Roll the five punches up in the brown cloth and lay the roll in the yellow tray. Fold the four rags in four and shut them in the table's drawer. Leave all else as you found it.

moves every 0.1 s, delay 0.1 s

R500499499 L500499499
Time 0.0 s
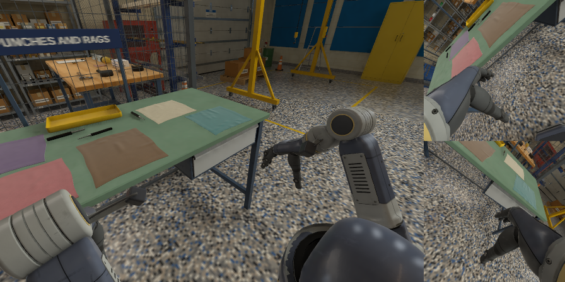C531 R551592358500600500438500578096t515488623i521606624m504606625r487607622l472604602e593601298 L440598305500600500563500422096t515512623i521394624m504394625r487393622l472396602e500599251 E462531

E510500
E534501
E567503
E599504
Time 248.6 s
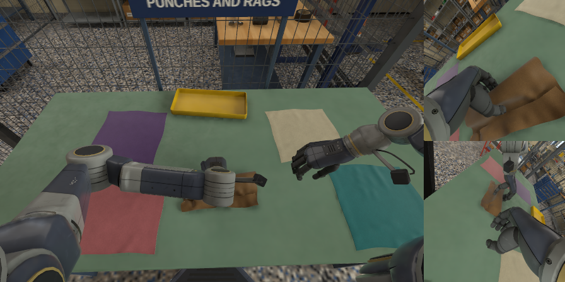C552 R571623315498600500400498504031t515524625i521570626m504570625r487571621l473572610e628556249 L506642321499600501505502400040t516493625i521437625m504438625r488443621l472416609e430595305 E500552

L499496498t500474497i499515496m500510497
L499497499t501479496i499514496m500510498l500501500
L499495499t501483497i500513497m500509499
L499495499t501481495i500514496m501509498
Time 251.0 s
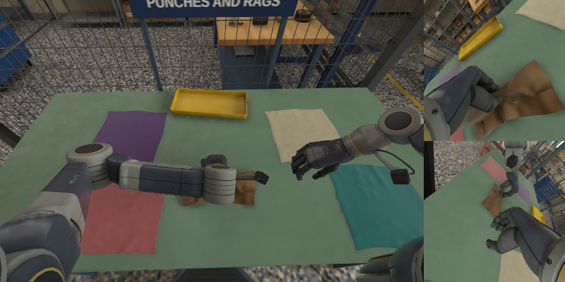C552 R571623315498600500400498504031t515524625i521570626m504570625r487571621l473572610e628556249 L506639321500600502505502400001t516471624i523455624m505454625r488448621l472422609e431594306 E500552

L499510501l500501500
L498510501r500501500
Ll500501500
Ll500501500
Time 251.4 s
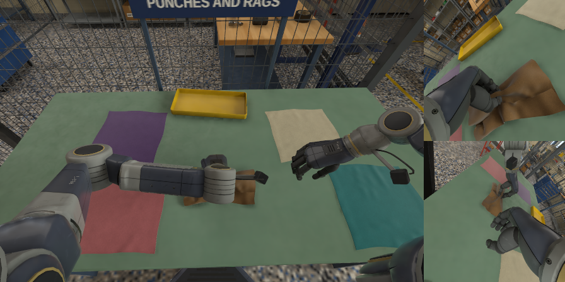C552 R571623316498600500400498504031t515524625i521570626m504570625r487571621l473572610e628557250 L507640322500600502505502400001t516471624i522456623m505455624r488449621l472423609e430595306 E500552

Lr500501500
Ll500501500
hold
Lt502477493r500501500l500501500
L498508498t501481494i497506497m499500499r500497501l501500500e500500500
L498509496t500497499i500489502m499489501r499487502l500496500e501500500
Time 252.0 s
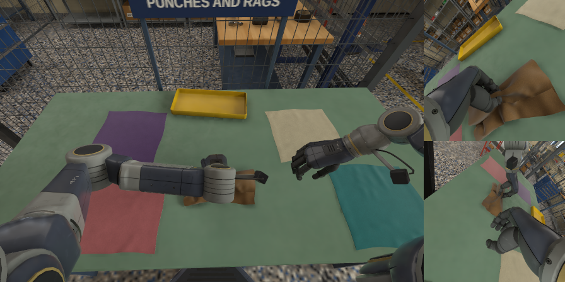C552 R571623316498600500400498504031t515524625i521570626m504570625r487571621l473572610e628556250 L507640322500600501505501400001t516471624i522456623m505455624r488450621l472424609e430595306 E500552

L498509496t500513501i500469503m499470504r500476502l501494500
Lt500518501i500467502m500469502r500474500l500494500
Lt500519501i499469501m500471501r501481499l500495500
Lt500509500i498474497m501482498r500490499l500496500
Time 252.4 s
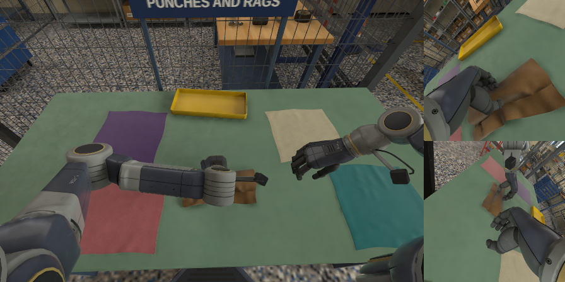C552 R571623315498600500400498504031t515524625i521570626m504570625r487571621l473572610e628556249 L506642321499600501505501400052t515488625i521421625m504421625r488421622l473416609e431595305 E500552

Lt500503500i499482497m500492499r500494500
Li500496500m500498500l500499500
Li501505502
Li501508502
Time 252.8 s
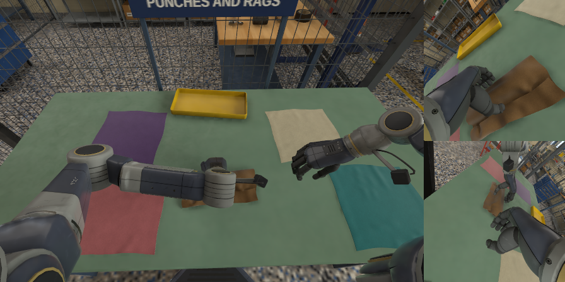C552 R571623315498600500400498504031t515524625i521570626m504570625r487571621l473572610e628556249 L506642320499600501505501400060t515490625i521414625m504416625r488416622l473414609e431595305 E500552

hold
Lm500501500
Li500501500
hold
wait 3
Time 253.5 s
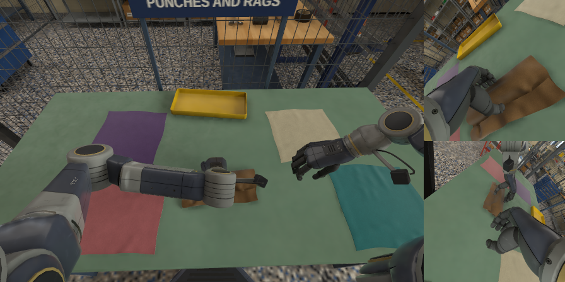C552 R571623315498600500400498504031t515524625i521570626m504570625r487571621l473572610e628556249 L506642320499600501505501400058t515490625i521417625m504417625r488416622l472414609e431595305 E500552

R496499499 L499492499
R494499500 L498484499
R493499500 L498479499
R491500501500499499500 L497477499
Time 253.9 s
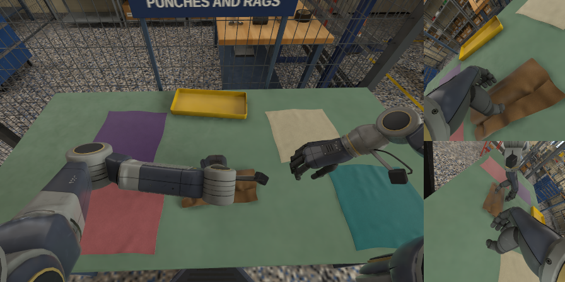C552 R569623315498600500400498504031t515524625i521570626m504570625r487571621l473572610e628556250 L506636320499600501505501400058t515490625i521417625m504417625r488416622l472414609e431593306 E500552

R490500501 L495478499500505500500e493489504
R489499501500499500500 L492483499500511500500e483487502
R488499501 L490489498500515500500e475488498
R487499501500499500500 L488494498500516500500e470490494
